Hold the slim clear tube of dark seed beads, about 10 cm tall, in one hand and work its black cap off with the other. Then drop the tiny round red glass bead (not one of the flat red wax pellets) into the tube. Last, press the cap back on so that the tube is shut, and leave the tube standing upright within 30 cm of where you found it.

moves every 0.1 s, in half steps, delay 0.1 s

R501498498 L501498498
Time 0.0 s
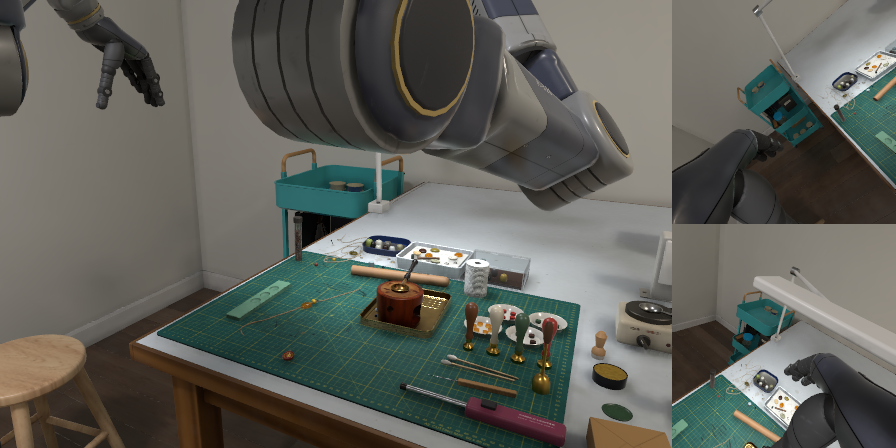C516 R526503452472594518522488597096t515488623i521606624m504606625r487607622l472604602e555516368 L410509471500600500452500412096t515512623i521394624m504394625r487393622l472396602e350509414

Rm500498500
Ri498500500m500481499r500489501l500498501
Ri496500500m500456485r500458494l502476507
Ri495500500m502446462r502437467l506446496
R501500496m502461457r503452448l507440467
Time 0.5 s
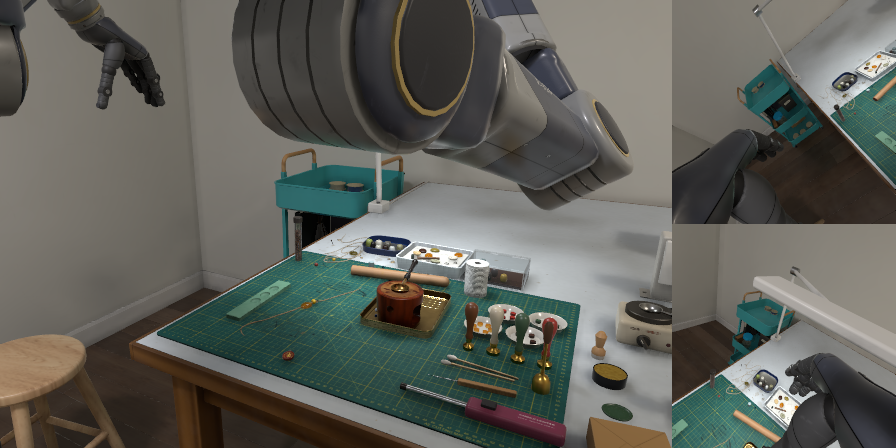C516 R526503452472594518522488597085t515488623i518605624m504570616r487574619l473587608e555516369 L410509471500600500452500412096t515512623i521394624m504394625r487393622l472396602e350509414

Ri498500500m502484471l505464455
Rl501491467
Rm500499494l500501486
Rm500500495r500500498l500501496
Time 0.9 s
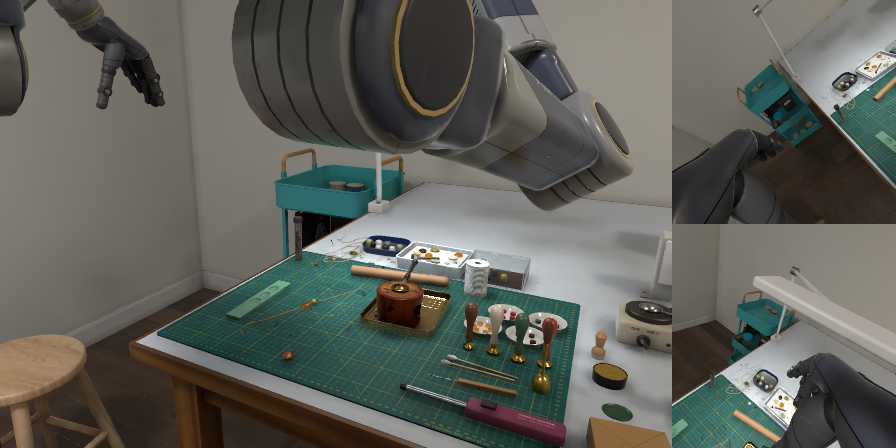C516 R526503452472594518522488597072t515488623i515605624m506543578r490540571l479538564e555516368 L410509471500600500452500412096t515512623i521394624m504394625r487393622l472396602e350509414

Rr500500496l500501497 Lm500502500
Li498500500m500519499r500511501l500502501
Li496500500m500544485r500542494l502524507
Li495500500m501554462r502563467l506554496
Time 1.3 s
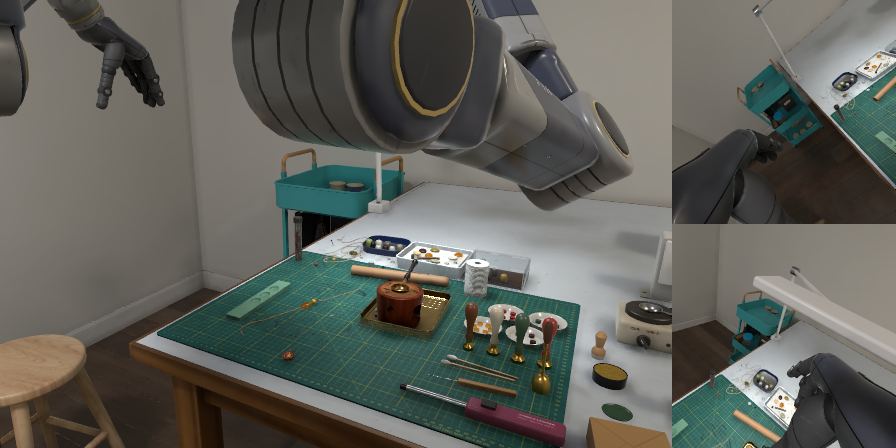C516 R526503452472594518522488597072t515488623i515606624m506543574r490540567l478539560e555516368 L410509471500600500452500412096t515512623i520394624m504408625r487402622l472398604e350509414

Lm502539457r503549448l507560468
Li498500500m502516471l504536455
Lm501503489l501509466
Lm500501494r500500496l500499488
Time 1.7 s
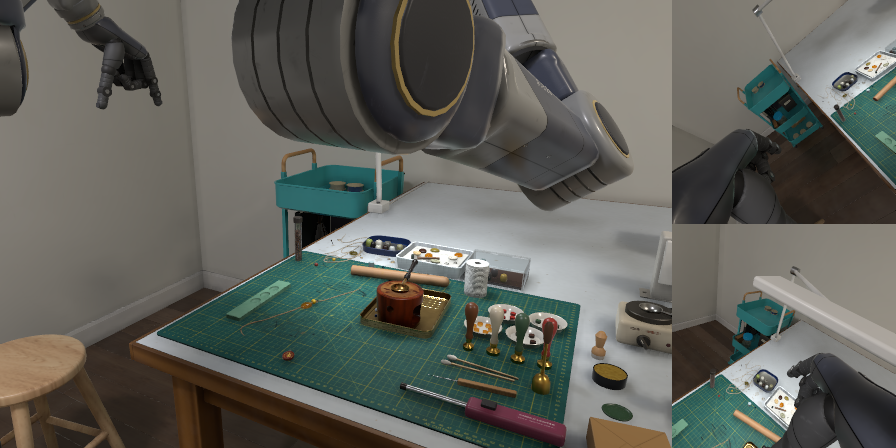C516 R526503452472594518522488597072t515488623i515606624m506543574r490540567l478539560e555516368 L410509471500600500452500412072t515512623i515395624m506456580r490461572l478463569e350509414

Lt500499500i500501500m500500495r500499495l501499494
L504502499t500491501i500509501
L512508505499500498500t500486501i500512501
L524520516498498494500t500486499i500515495
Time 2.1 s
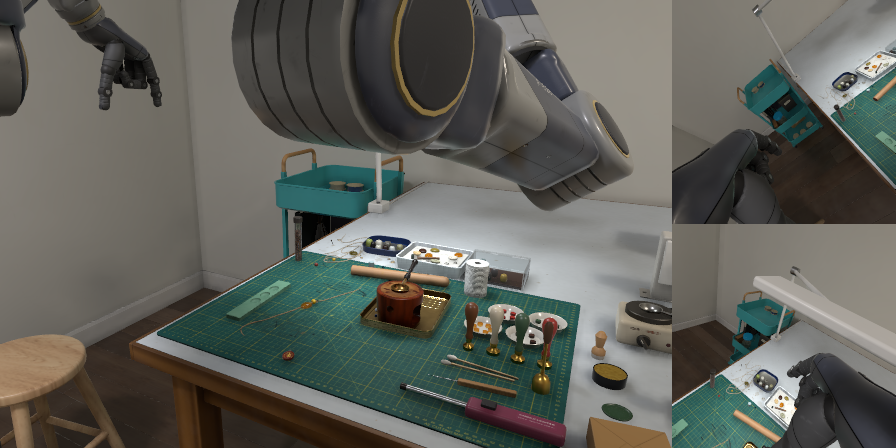C516 R526503452472594518522488597072t515488623i515606624m506543574r490540567l478539560e555516368 L411509472500600500452500412063t515506624i515401625m506456574r490460566l479461560e350509414

L538532528497496490500t500488493i500514488
L551544539494494487500t500487485i500513484
L559552545493494485500t500490485i501511489
L563554550493494483500t501489490i501510495e537530526
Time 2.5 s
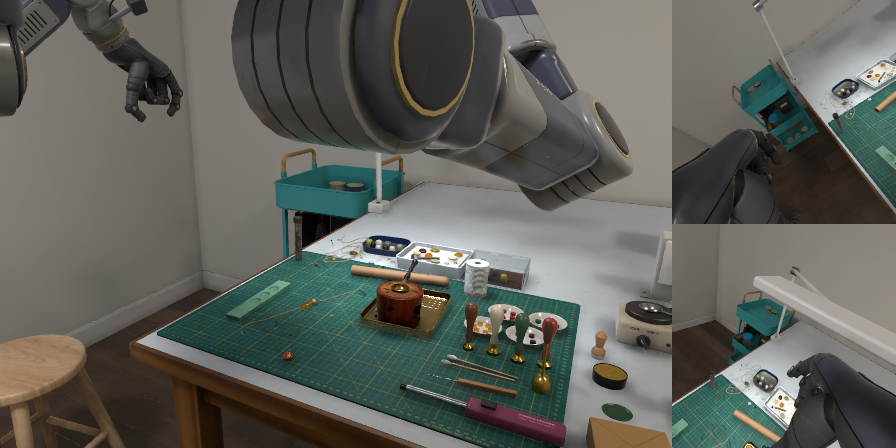C516 R526503452472594518522488597072t515488623i515606624m506543574r490540567l478539560e555516368 L420517479508600496455500411033t516487613i516421610m506456574r490460566l479461559e355514419

L565556549495494483500t500495498i500501500e539530524
L565556549495494485500t501489496i501508496m500500498r500499498l500500498e540532523
L565556549495494485500t501497499i501503499m500500501r499500500l499500500e545532524
L563556550495492483500i500502500m500500501r500500501l500500501e546530522
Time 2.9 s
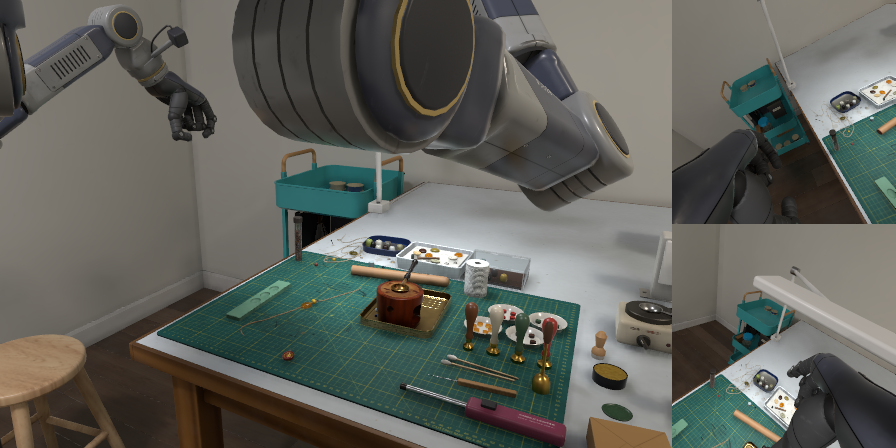C516 R526503452472594518522488597072t515488623i515606624m506543574r490540567l478539560e555516368 L434530490520597491459500409018t516476606i517430606m506456573r490460565l479461558e363520424

L563558550495492483500t500501501e548528521
L563558550495494483500t500496499i501505499m500500499r500500499l501500500e550524520
L563556550495494483500t501489496i502511495m500500497r500500497l500500497
L564558547495494485500t500501500i500499500m500500501r499500500l500499500
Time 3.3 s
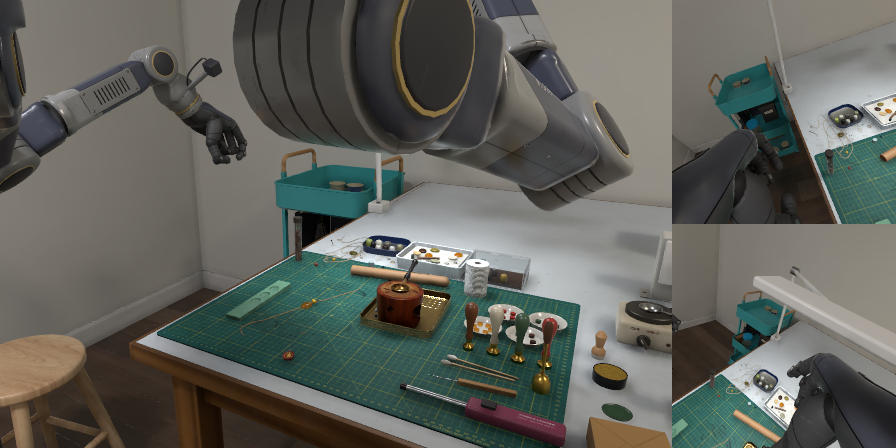C516 R526503452472594518522488597072t515488623i515606624m506543574r490540567l478539560e555516368 L449543502533593487463500407015t517474606i518433607m506456574r490460566l479461559e374526429

L565560541496494487500t500504501i499494502m500500501r500500501l500500501
L563562529497494489500
L563564516497494490500
L559562503500496494500
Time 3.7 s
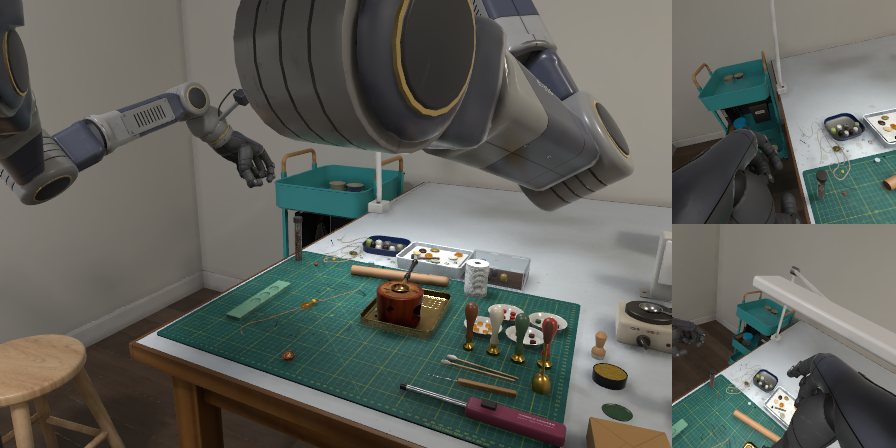C516 R526504452472594518522488597072t515488623i515606624m506543574r490540567l478539560e555516368 L463557510542589484467499406018t517476606i517430607m506456574r490460566l479461560e386531432

L552558491e530520497
L538546488e520514498
L524530491
L513514494499500498500
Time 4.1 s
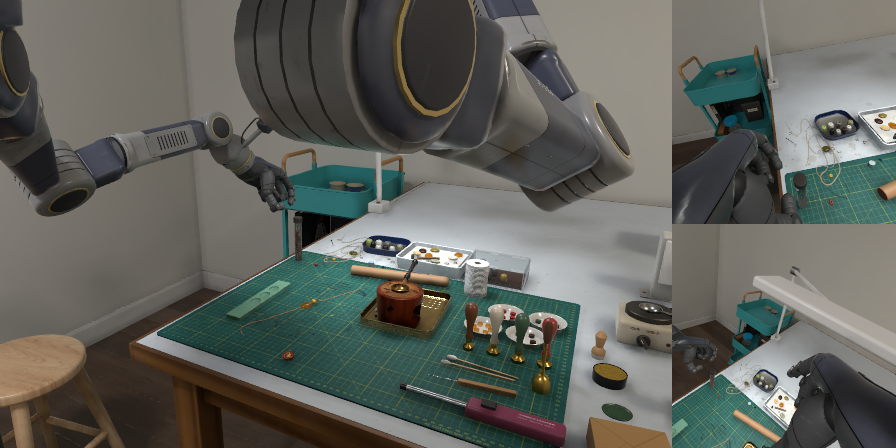C516 R526503452472594518522488597072t515488623i515606624m506543574r490540567l478539560e555516368 L474569509544589485468500405018t517476606i517430607m506456574r490460566l479461560e392535432

L505504496
hold
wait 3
L499496496
hold
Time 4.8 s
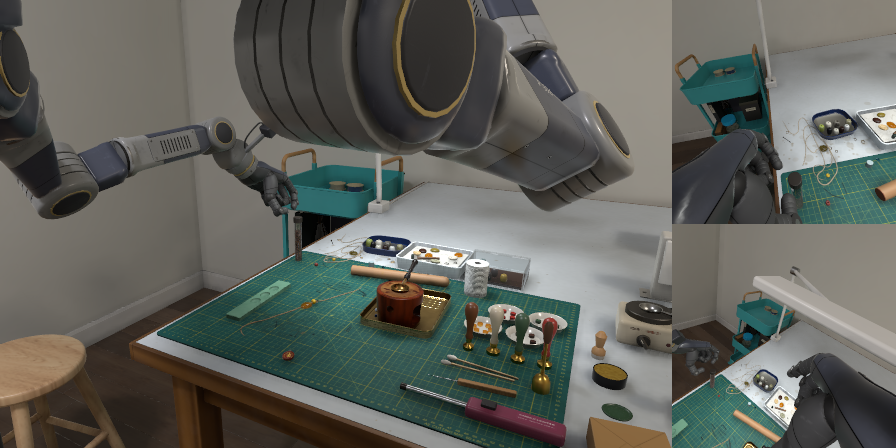C516 R526503452472594518522488597072t515488623i515606624m506543574r490540567l478539560e555516368 L475570509544588484467500405018t517476606i517430607m506456574r490460566l479461560e394536431

L499496496
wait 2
L501500498i500501500
L506504498
L512508498
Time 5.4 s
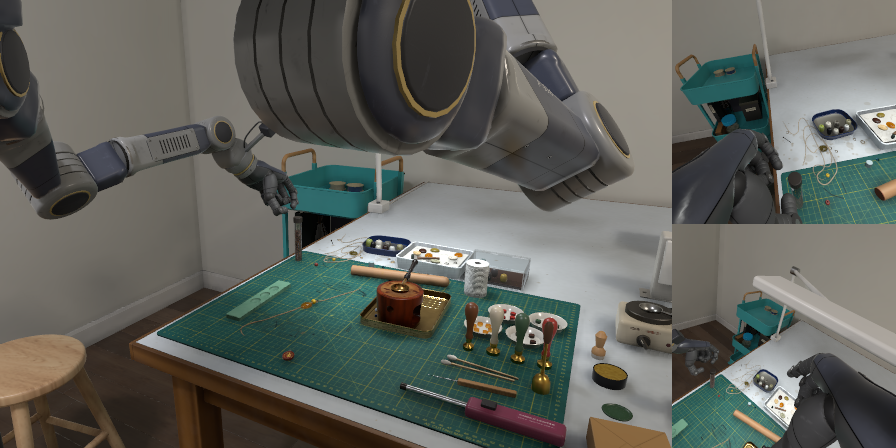C516 R526503452472594518522488597072t515488623i515606624m506543574r490540567l478539560e555516368 L475570508544588484467500405018t517476606i517430607m506456574r490460566l479461560e393536431

L520516498t500497499i500502499m500500499r500500499l500500499
L525524499t499500500i500500501m500500501r500500501l501500500
L518524499t500498500i500502500m500500499r500500499
L506518498t500500501i500500501m500500501r500500501l500500501
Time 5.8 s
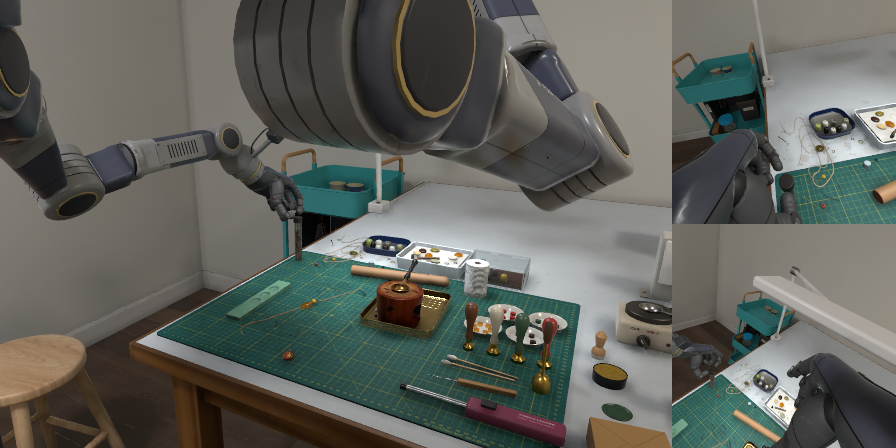C516 R526503452472594518522488597072t515488623i515606624m506543574r490540567l478539560e555516368 L479574509544588484467499405016t517475606i517432607m506457574r490460566l479461559e397537432

hold
Li500499500
L499498498
hold
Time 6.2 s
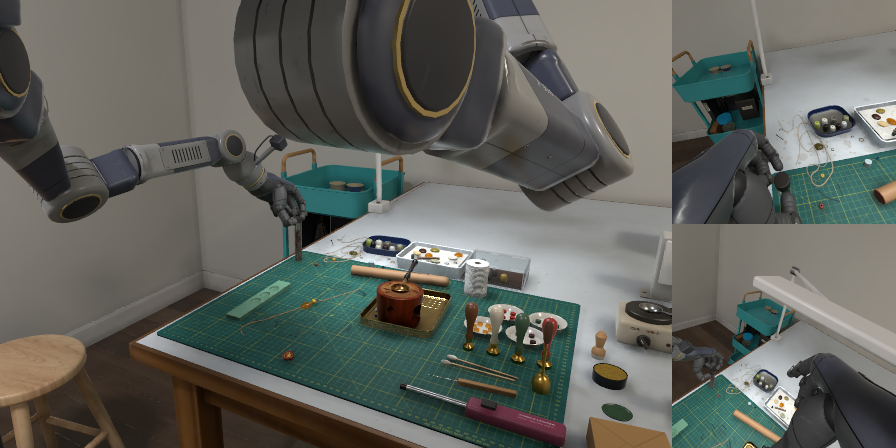C516 R526503452472594518522488597072t515488623i515606624m506543574r490540567l478539560e555516368 L479576509544588484467500405016t517475607i517431608m506457575r490460567l478461560e398538431

Lt500496500i500504500
Lt500495500i500505500
Li501505500
Li501505500
Li501505500
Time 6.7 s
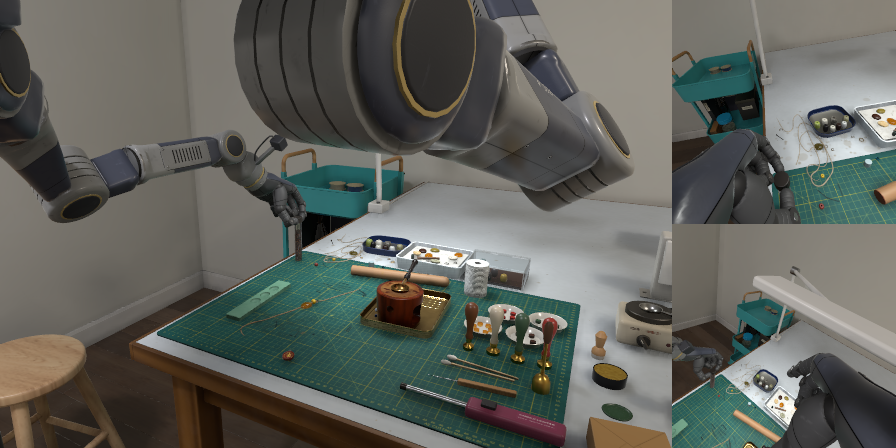C516 R526503452472594518522488597072t515488623i515606624m506543574r490540567l478539560e555516368 L480576509544588484467500405009t517470607i518436608m506457575r490460567l478461560e398538431

Lt500503499i500501499
Lt500498498i500503498m500500498r500500498l501500499
Lt501494497i501505497m500500497r500500497l501500497
R499500498t500504501i500496501 Lt501491497i501507497m500500497r500500497
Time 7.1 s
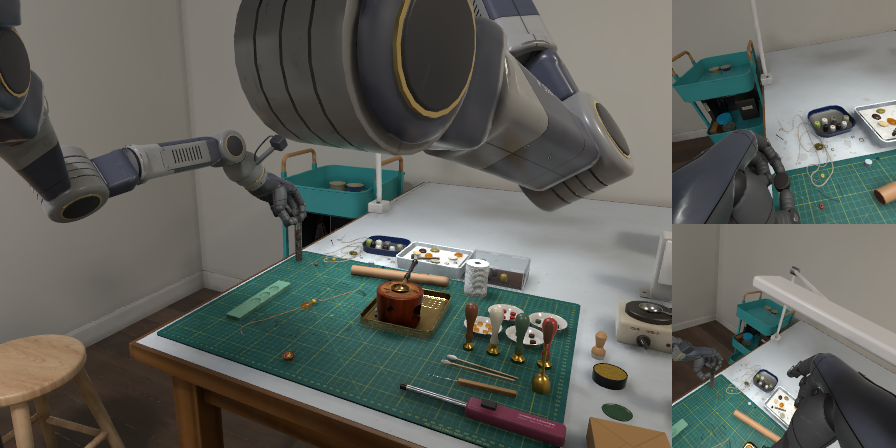C516 R526503452472594518522488597072t515488623i515606624m506543574r490540567l478539560e555516368 L480576509544588484467500405008t517471606i518439607m506456573r490460565l479461559e398538431

R498506501501500502500t500512502i500489502 L501488498t501493497m500500497r500500497l501500497
R497518503502500506500t500512501i500487501 L502478493t501492497i501509496m500500497r500500497
R497536509501502510500t500512500i500487500 L513470479t501492497i502510496m500500497r500500497l500500498
R496554516502504514500t500510500i500489500 L526470461m500500497r500500497l500500498
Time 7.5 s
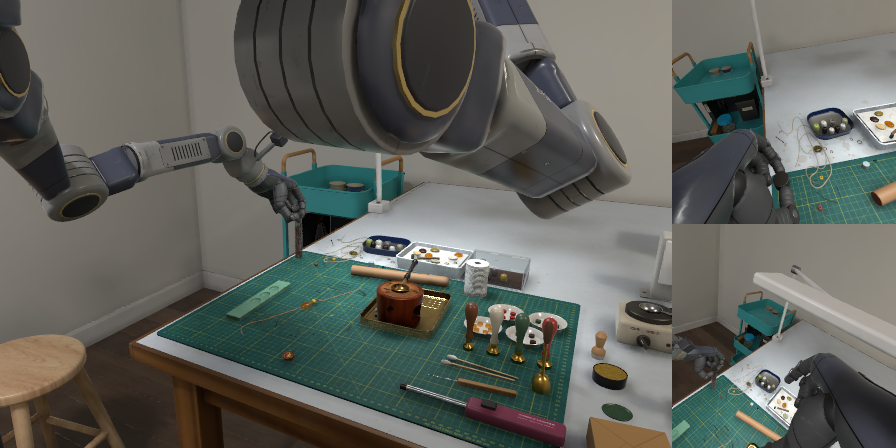C516 R525508454468593518523489597050t515502625i515590625m506543574r490540567l478539560e554520368 L481573507545588485468500405006t518468606i518439608m506456569r490460561l479461555e397537431

R496572522503504518500t500511500i500488500 L543480441500502500500m500500497r500500497l500500498e499506496
R495584526503504522500t500512500i500488500 L555494425e502510493
R494590529503504524500t500510500i500488500 L559500419500504500500m500500497r500499498l500499498
R492590528505504524500t500509500i500495500 L557500420
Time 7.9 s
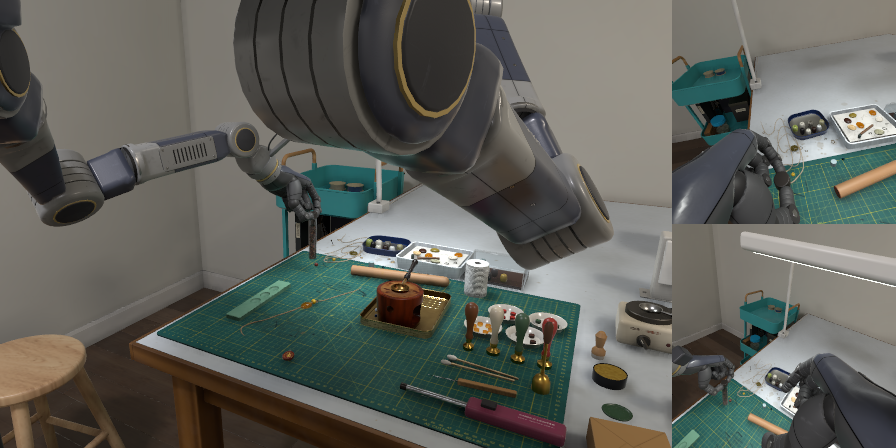C516 R524523459456587521527491596031t515514625i515577625m506543574r490540567l478539560e551530365 L490570495544588484467500406006t518468606i518439608m506456566r490460559l479461553e396539430

R494590527505506524500t500509500i500495500 L551502426
R494590529503506524500t500500499i500496499r500500499e471546480 L542506439500502500500m500499498r499499499l500499499
R492592530503504524500t500505498i500489498m500500498r500501498l501500498e472538483 L526518463
R488590529504504522500t500501500i500499500m500500501r500501500l501500500e469536488 L510528484
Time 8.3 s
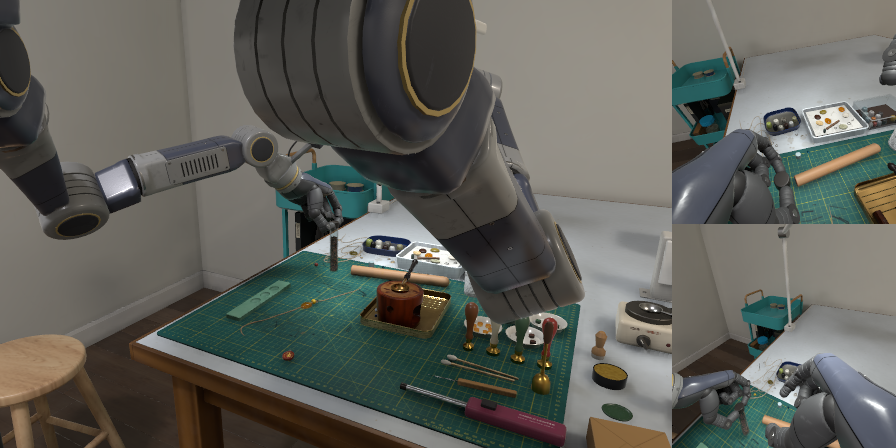C516 R522543466442577524532494595021t515521624i516570625m506543574r490540566l478539560e544542360 L500572480544588484465500406006t518468606i518439608m506456563r490459557l478459552e400543427

R479586527503504518500t500508499i500496499m500500499r500500499l500500499e469530493 L499522498r500499499l500499499
R472582525502504514500t500500501i500503501m500500501r500500501l500500501 L498514499
R465576523501504510500t500502500i500498500
R459570523502502508500t501507499i501492499m500500498r500500498l500500498 L499500498
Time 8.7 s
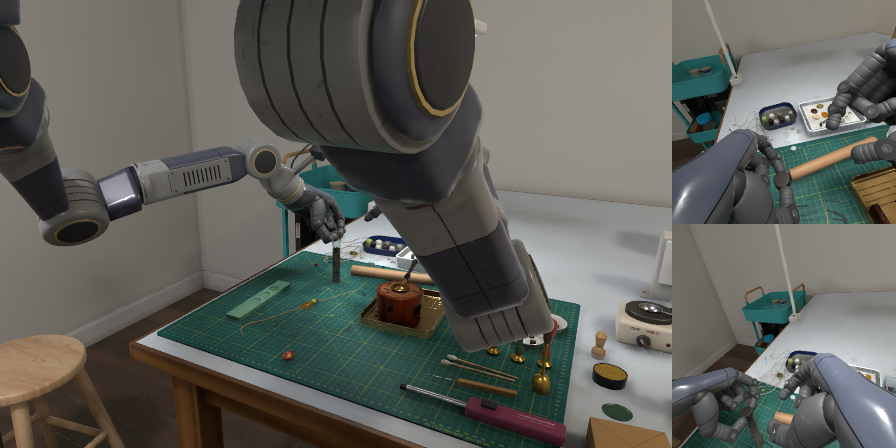C516 R516562472433569527534497594015t515525624i516568625m506543573r490540566l479539559e537549358 L501576480544588483465500406006t518468606i518439608m506455563r490458556l478458551e400545426

R456560520t500499500i499502500m500501501r499500500l500499500
R459550517r500500501l500500501
R470534511500502500500i499506501m500500502
R480520504
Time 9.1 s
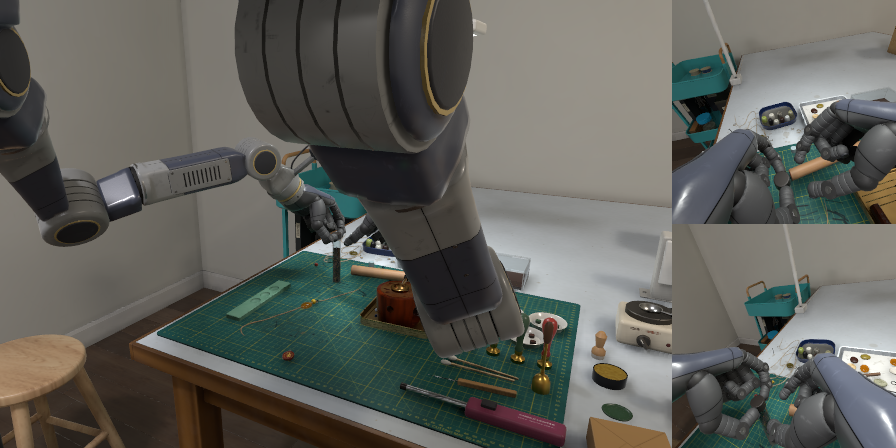C516 R507575477431567528535497594017t515525624i515569625m506544574r490540566l479539560e530552360 L501576480544588483465500406006t518468606i518439608m506455563r490458556l478458551e400545426

R492508500
hold
R499496498
hold
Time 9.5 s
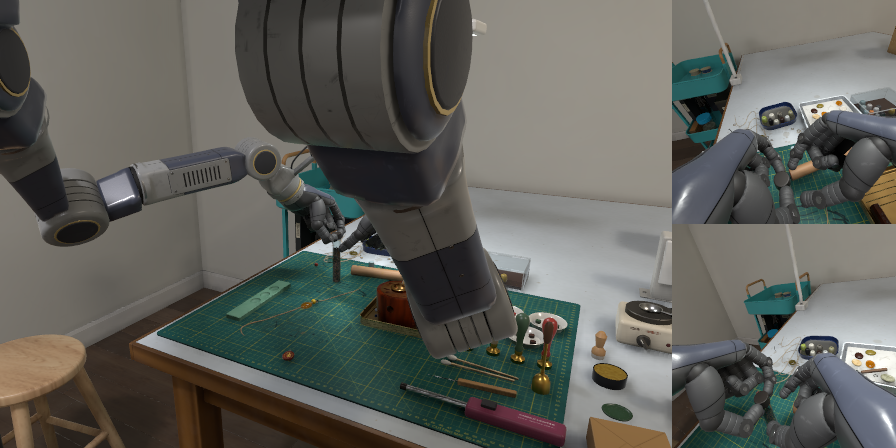C516 R506576478431567528535497593017t515524624i515569625m506543575r490540566l479539560e529552360 L501576480544588483465500406006t518468606i518439608m506455563r490458556l478458551e400545426

hold
R496502499t500505499i500495499m500500499r500500499l500500499
R492508500t500502500i500498500m500500499l501500500
R485514505498500501500t500505499i500495499l500500499
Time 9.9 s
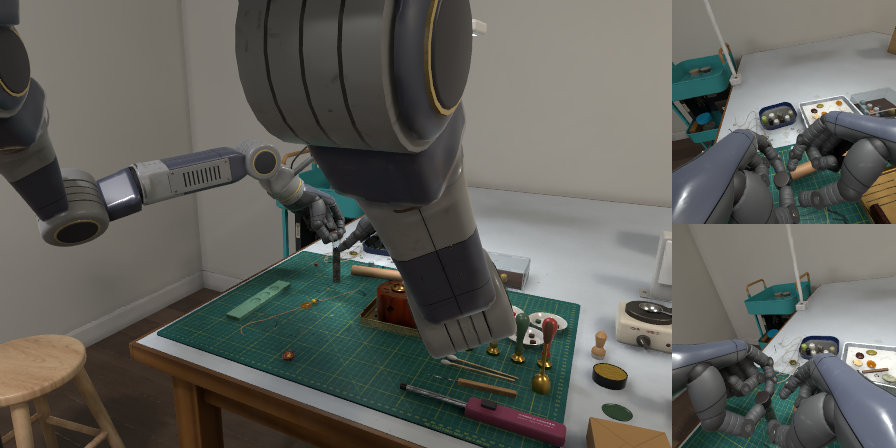C516 R505577478431567528535497593014t515526624i515567625m506543574r490540566l478539559e529552361 L501576480544588483465500406006t518468606i518439608m506455563r490458556l478458551e400545426

R479518506t500499501i500501501m500500501l500499500
R481514506t500503500i500495499m500501500l500500499
R488510502t500498501i500502500m500500501r500500501l500500501 Lt500493497i502510494r500499500
R496504499
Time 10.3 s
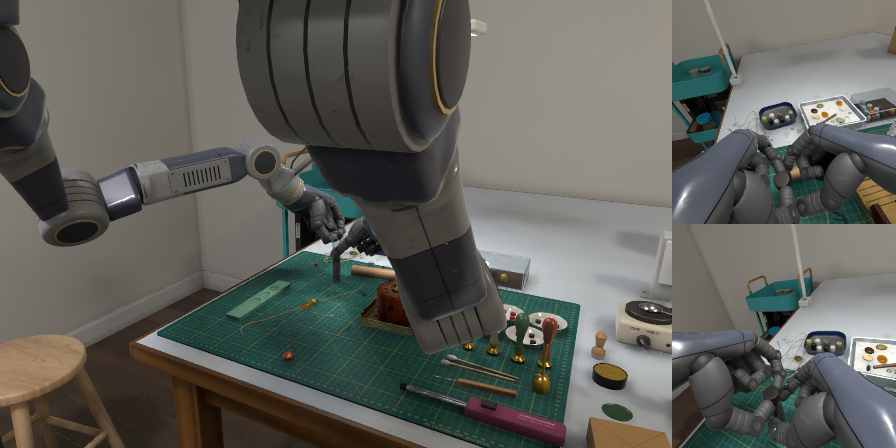C516 R501580480431567527535498594011t515528624i515564625m506544574r490540565l479539559e527552362 L501576480544588483465500406006t518468606i518439608m506455563r490458556l478458551e400545426

hold
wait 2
R499498498
Rt500506500i500496500
hold
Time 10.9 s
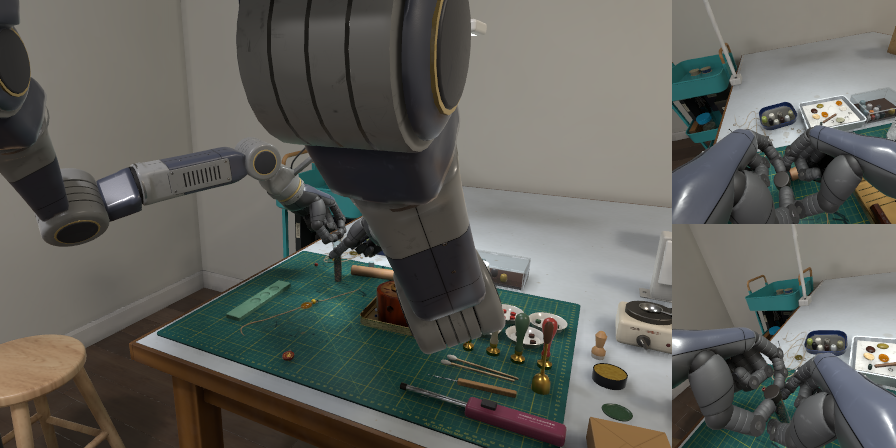C516 R501581480431567528535498593014t515526625i515567625m506543575r490540566l478539560e527552362 L501576480544588483465500406006t517468606i519439608m506455563r490457556l478458551e400545426

Rt500506500i500496500
Rt500505500i500496500
Rt500500499i500496500
Ri500496500
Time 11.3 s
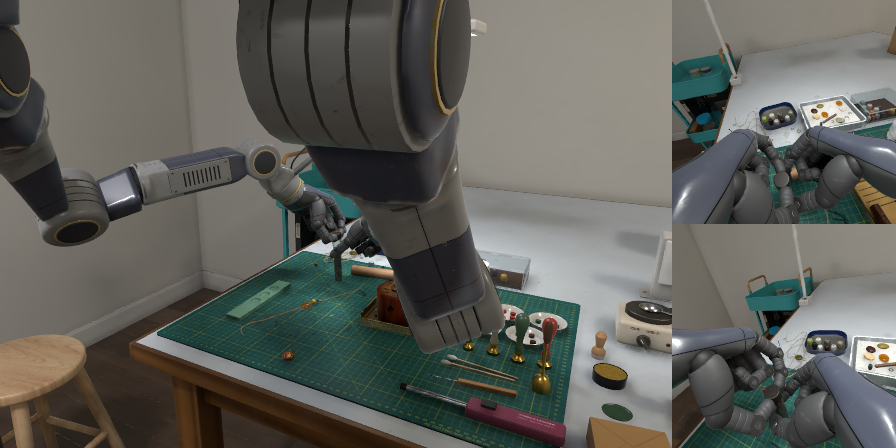C516 R501581480431567527535498593006t515532625i516563625m506543575r490540566l478539560e527552362 L501576480544588483465500406006t517468606i519439608m506455563r490457556l478458551e400545426

Rt500501499i500499500
Rt500507499i500497499m500500499r500500499l501500499
Rt501512498i501494498m500500497r500500497l501500497
Ri501493498
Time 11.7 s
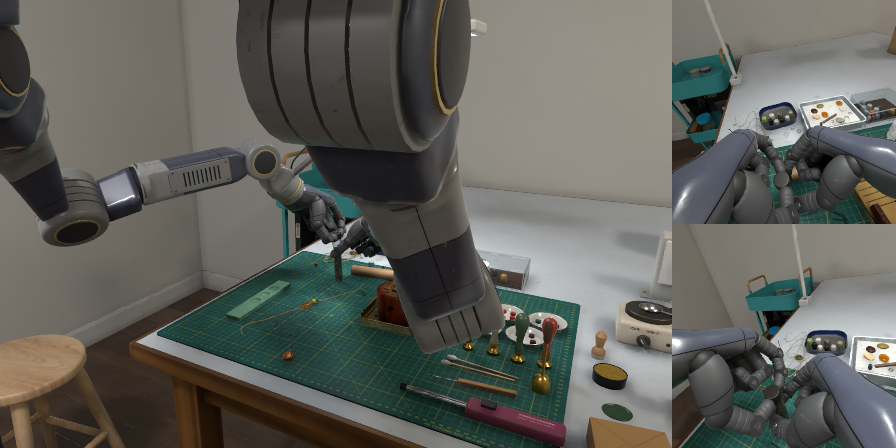C516 R501581480431567528535498593005t515532624i515561625m506543574r490540566l479539560e527552362 L501576480544588483465500406006t517468606i519439608m506455563r490457556l478458551e400545426

Rm500500497r500500497l501500497
Rm500500497r500500497l501500497
Ri501492497m500500497
Rt501508497m500500497r500500497l500500498
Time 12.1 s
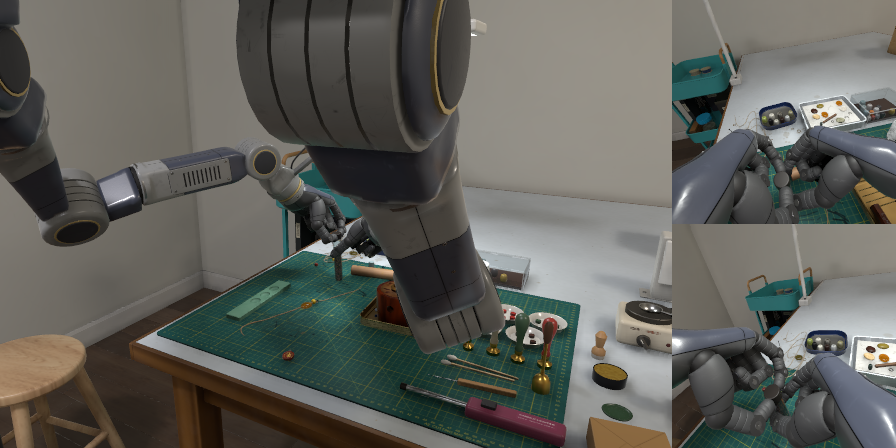C516 R501581480431567527535498593003t515534624i516560625m507544571r491540562l479539556e527552362 L501576480544588483465500406006t517468606i519439608m506455563r490457556l478458551e400545426

hold
Ri501493498m500500497r499500497l500500498
hold
R501496496t501509498m500500497r500501498l500501498
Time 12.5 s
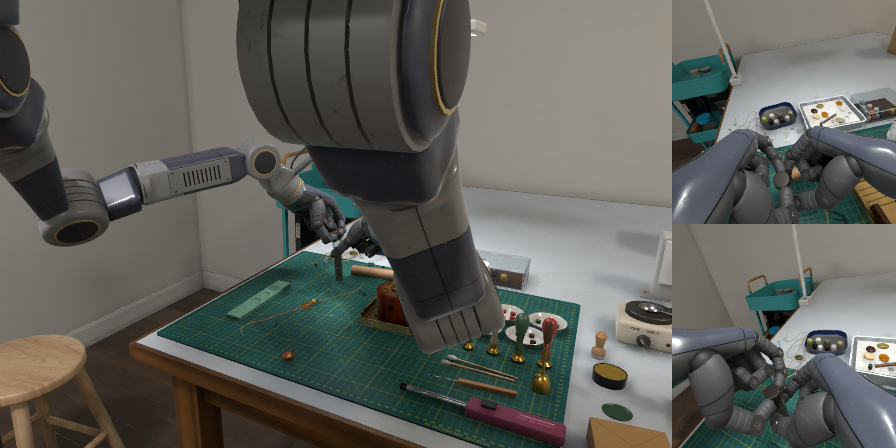C516 R501581480431567527535498593003t515534624i516560625m507544567r490540559l479539554e527552362 L501576480544588483465500406006t517468606i519439608m506455563r490457556l478458551e400545426

Lt502493497
R499496496m500501498l500501499
Rm500501498r499501499l500501499
hold
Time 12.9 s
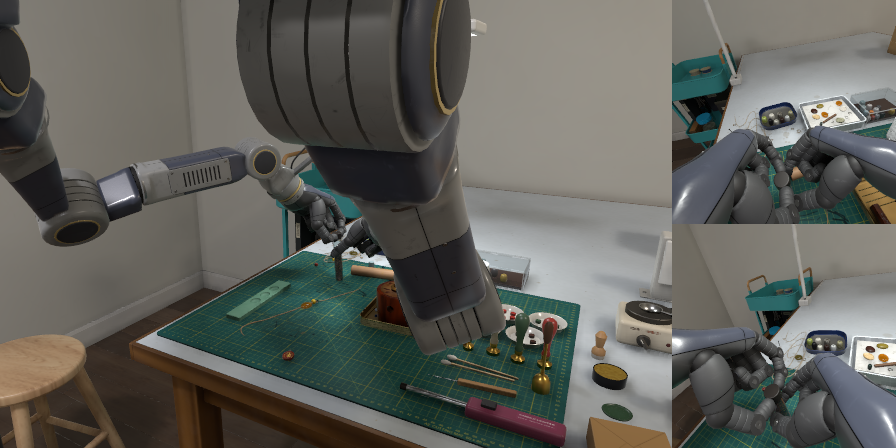C516 R501581479431567528535498593003t515534624i516561625m507544564r491541557l479540552e527552362 L501576480544588483465500406006t518468606i519439607m506455563r490457556l478458551e400545426

Rt502510497i502490497r500502499l500501500 Lt502492496i501511494
Rt502516494i503484494 Lt501491496
Rt502519493i503481493r500501500
L499496498
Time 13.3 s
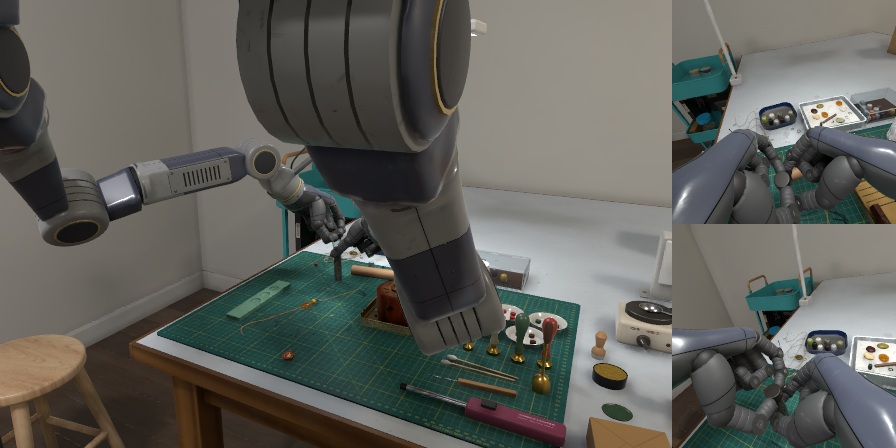C516 R501581479431567527535498594003t515535624i516560625m507545563r490543556l478542551e527552362 L501576480544588483465500406006t518468606i519439607m506455563r490457556l478458551e400545426

L499492498
L499488498
L501486498
L501478498
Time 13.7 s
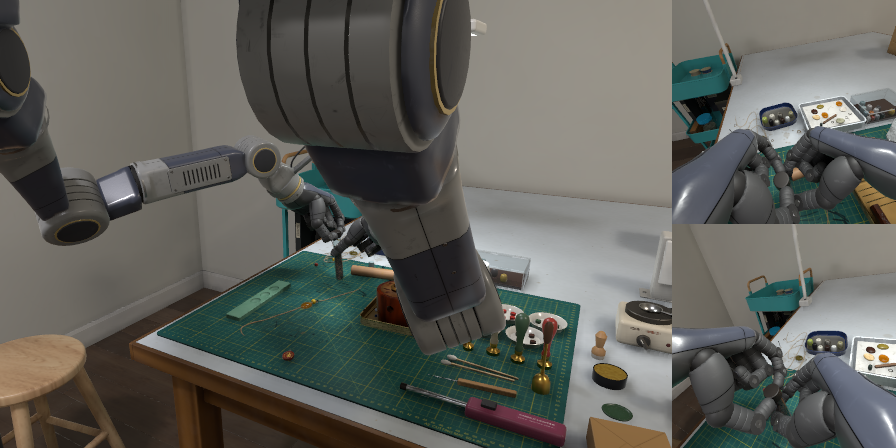C516 R501580480431567528535498593002t515535624i516560625m507545563r490543556l478542551e527552362 L501575480544588483465500406006t518468606i518439608m506455563r490457556l478458551e400545426

L499468498
L499472496
R499498498 L499480496
L499488498
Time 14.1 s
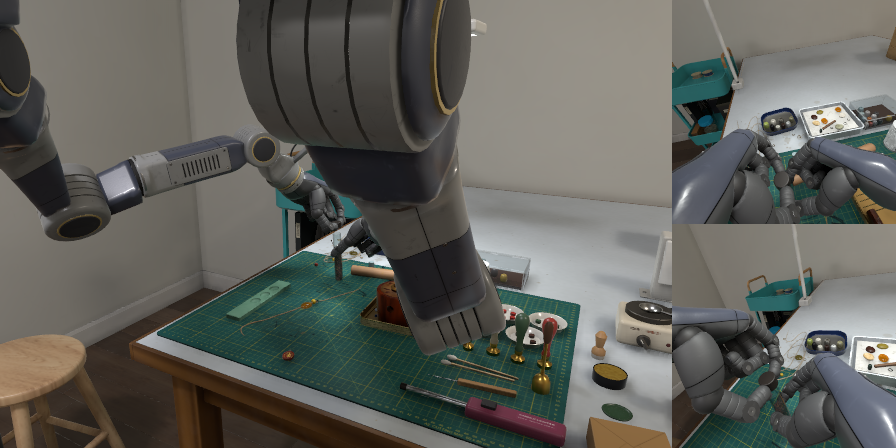C516 R501581479431567528535498593002t515535624i516560625m507545563r490543556l478542551e527552362 L501570480544588484465500406006t518468606i518439607m506455563r490457556l478458551e400543427

hold
hold
hold
hold
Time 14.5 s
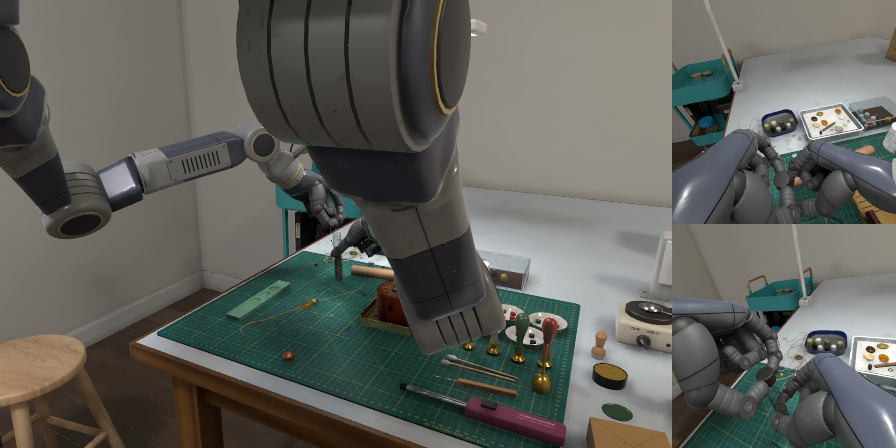C516 R501581480431567527535498593002t515535624i516560625m507545563r490543556l478542551e527552362 L501569480544588483465500406006t518468606i518439607m506455563r490457556l478458551e400543428

hold
L501500496
hold
hold
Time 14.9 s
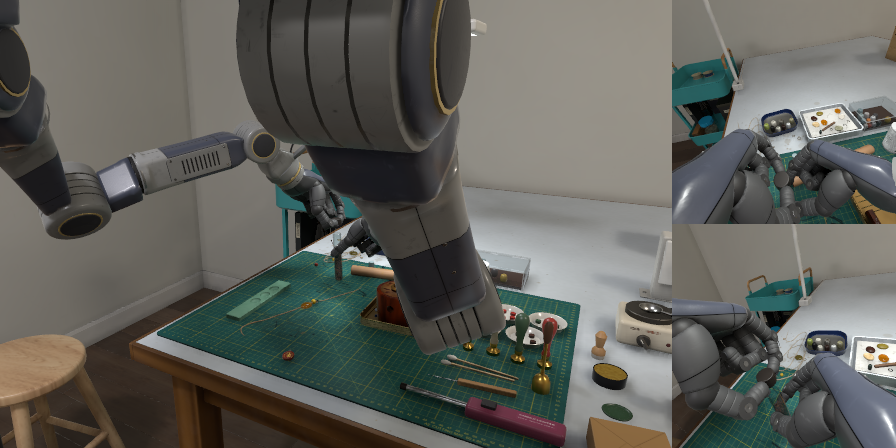C516 R501581480431567528535498593002t515535624i516560625m507545563r490543556l478542551e527552362 L501569480544588483465500406006t518468606i518439607m506455563r490457556l478458551e400543428

hold
Rt502517494i503484494r500501499 L490494503t501493497i502510495e494492506
Rt502515495i503486495 L479494506i501509496
Rt501513496i502487496 L470510511t500495497i501508496
Rt501512496i501488496 L464532513t500495498
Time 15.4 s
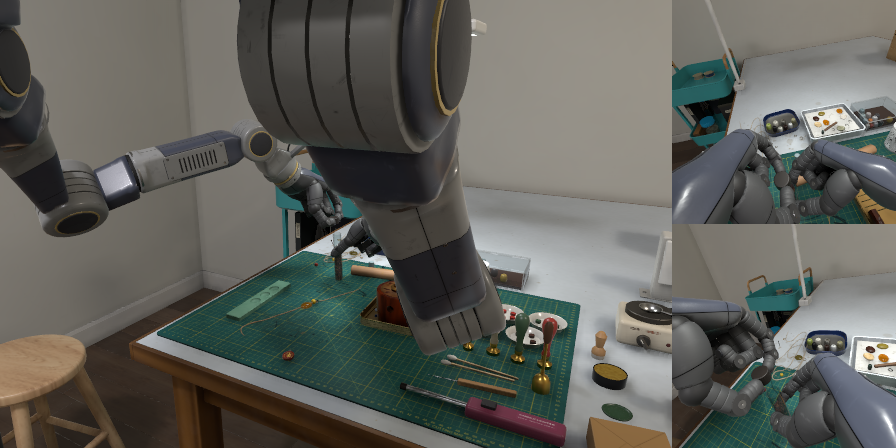C516 R501581480431567528535498593002t515535624i516560625m507545563r490543556l478542551e527552362 L499569481544588484465500406006t518468606i519439608m506455563r490457556l478458551e398542428

Ri501489496 L467562514i501507497
Rt502511497 L474584512t500496498
Ri502490497 L482590510e498520480
L486584510
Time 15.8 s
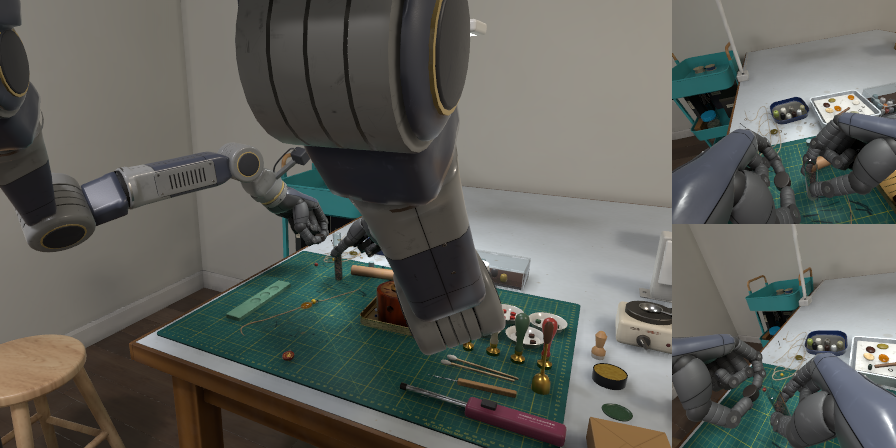C516 R501581480431567528535498593003t515535624i516561625m507545563r490544556l478542551e527552362 L492581484544588483465500406007t519469607i518439608m506455563r490457556l478458551e396547423

Rt501511497 L489566505
Rt501510497 L496546499
L499528498
L501514498t499496498
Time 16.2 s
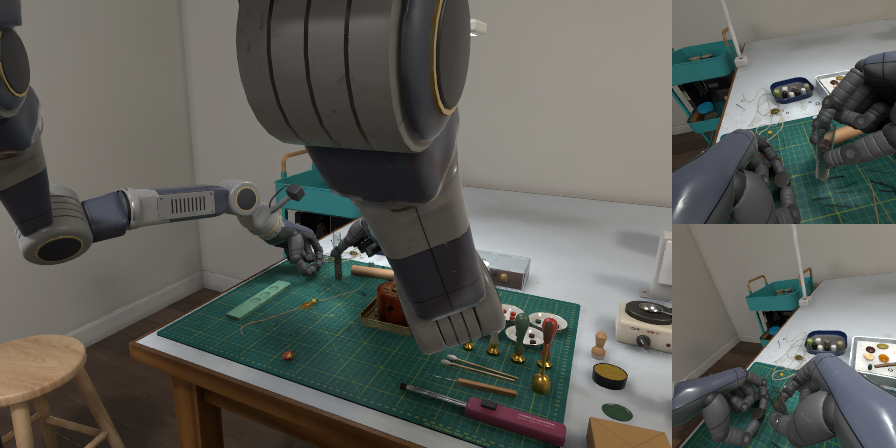C516 R501581480431567528535498593003t515535624i516561625m507545563r490544556l478542551e527552362 L490597486544588483465500406007t519469607i518439608m506455563r490457556l478458551e396550420

Ri501490497 L501504498
Li501506497
hold
L499500498
